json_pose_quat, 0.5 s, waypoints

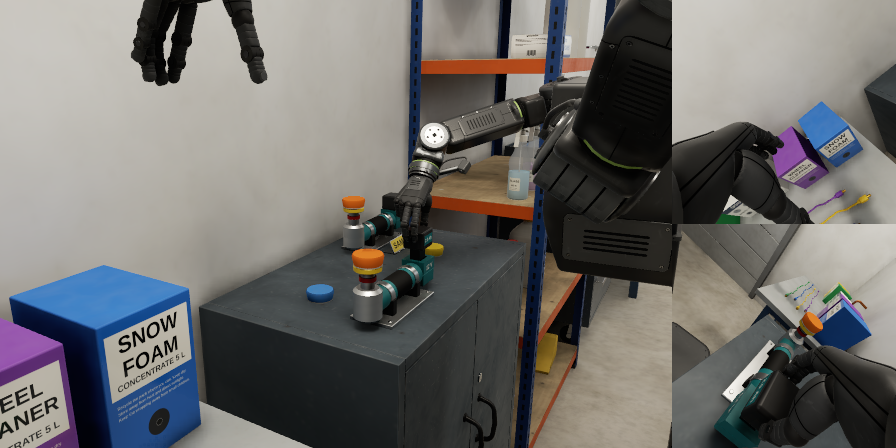R 424 -256 1025, 0 0 -100, 7 100 0, 46, tips 12 9 105, 20 68 105, 5 68 105, -8 35 47, -18 35 42. L 376 421 1362, 0 0 -100, -100 0 0, 81, tips 13 10 103, 18 -89 104, 3 -90 105, -11 -90 102, -24 -88 86. Base. Camera 34 833 1369, 45 -85 -27, -88 -47 -1
{"right": {"position": [0.424, -0.256, 1.025], "rotation": [0.000, 0.034, 0.999, -0.002], "gripper": 0.046, "thumb": [0.012, 0.009, 0.105], "index": [0.020, 0.068, 0.105], "middle": [0.005, 0.068, 0.105], "ring": [-0.008, 0.035, 0.047], "little": [-0.018, 0.035, 0.042]}, "left": {"position": [0.376, 0.421, 1.362], "rotation": [0.001, 0.707, -0.707, 0.000], "gripper": 0.081, "thumb": [0.013, 0.010, 0.103], "index": [0.018, -0.089, 0.104], "middle": [0.003, -0.090, 0.105], "ring": [-0.011, -0.090, 0.102], "little": [-0.024, -0.088, 0.086]}, "base": [0.000, 0.000, 0.000]}

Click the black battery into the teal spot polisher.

{"right": {"position": [0.423, -0.256, 1.011], "gripper": 0.031, "thumb": [0.016, 0.046, 0.094], "index": [0.019, 0.047, 0.101], "middle": [0.004, 0.049, 0.100], "ring": [-0.008, 0.034, 0.047]}}
